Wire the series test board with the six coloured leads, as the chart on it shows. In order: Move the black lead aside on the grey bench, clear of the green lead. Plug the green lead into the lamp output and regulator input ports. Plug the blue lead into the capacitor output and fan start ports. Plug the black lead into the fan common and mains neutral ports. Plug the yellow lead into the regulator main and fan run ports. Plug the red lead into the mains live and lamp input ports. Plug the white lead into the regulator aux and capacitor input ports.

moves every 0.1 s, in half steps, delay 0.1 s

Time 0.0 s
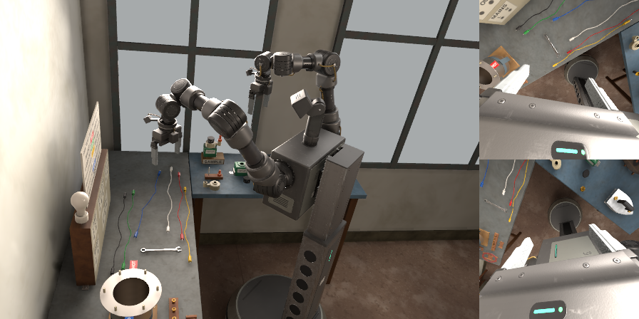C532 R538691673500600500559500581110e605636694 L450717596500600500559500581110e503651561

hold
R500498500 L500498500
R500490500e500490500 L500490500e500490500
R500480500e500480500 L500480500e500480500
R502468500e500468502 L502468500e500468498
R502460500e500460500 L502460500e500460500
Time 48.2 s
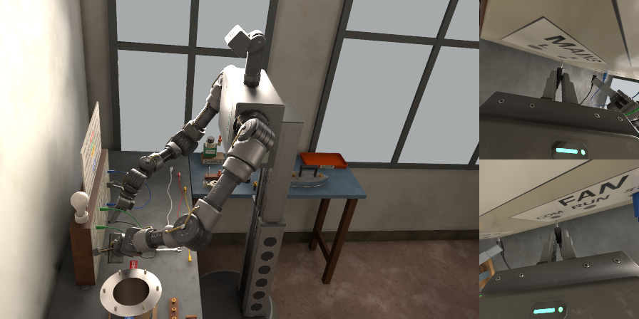C532 R392810603459586469485527595012e460747681 L399809559453570553490436576012e484728507

R486500498 L486500498
R484500497 L484498499
R480498497498500502500 L482500497
R476498496 L476500496500498502500
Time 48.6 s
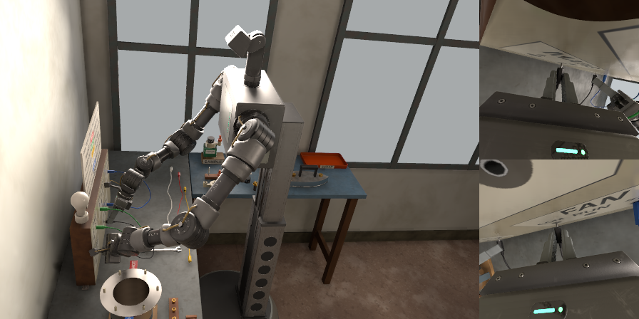C532 R390810603459586469485527595012e457746680 L396809559453570553490436576012e481728509

R476498496499500504500 L474500496
R472498496499502506500 L472500496499496504500
R472498496499502506500 L473500494499496504500
R470498495 L473500494
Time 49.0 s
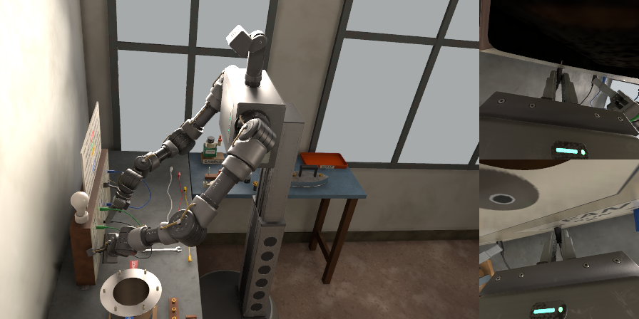C532 R388810602458585469485527595012e456744678 L394809559452570553490436576012e479728511

L473498494499496504500
hold
hold
R486498496497500504500 L488500496500498502500
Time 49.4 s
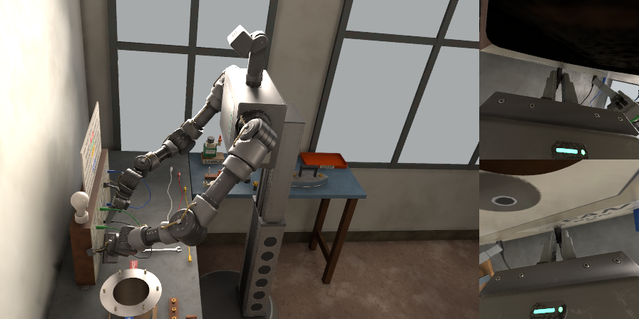C532 R388810602459586469485527595012e455744677 L394809559452570553490436576012e479728511

R498498498498500502510 L500500498500500500510
R502498500 L502500498
hold
hold
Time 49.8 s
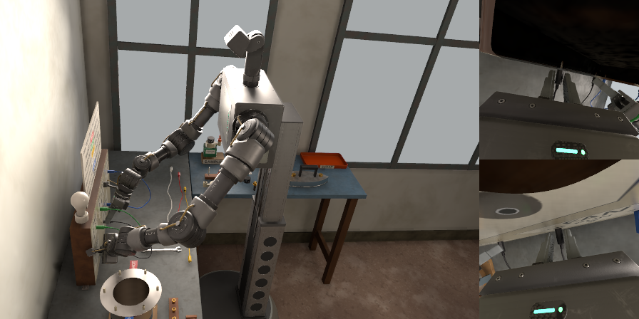C532 R387810602459586468485528595022e456745679 L394810558453570553490436576022e480728510

L506496501
R507494505500500500500 L511490496e509492483
R513486510500502500500 L520482487498498500500
R523468532502512500500 L537470471494488499500
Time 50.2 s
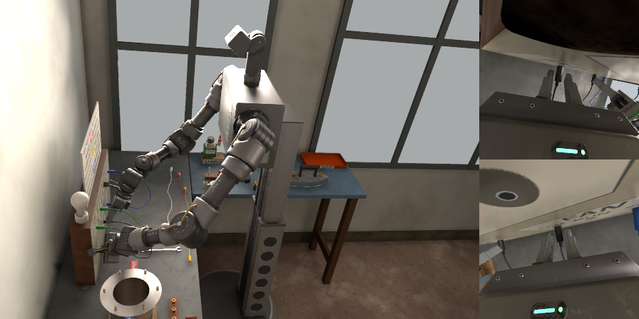C532 R388809603458585468485528595022e457745679 L395808558452570553490436576022e481728509

R532454554504524501500 L555458462490476498500
R542450578506536499500 L567456460485464496500
R548456591508542499500 L572462467483458495500
R553466602508546499500 L573476477481452493500
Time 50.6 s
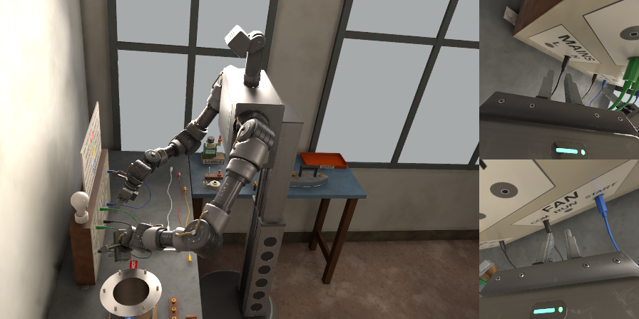C532 R395800614454586479502525597022e463750688 L406801551446575537474443578022e493725498

R555478602508548499500 L573486487481452491500e545504483
R559488601509548497500 L574494496482452489500e531512499
R565494601509548495500 L577502502482452487500e522522512
R569500598509548495500 L580510509484452485500e516534527
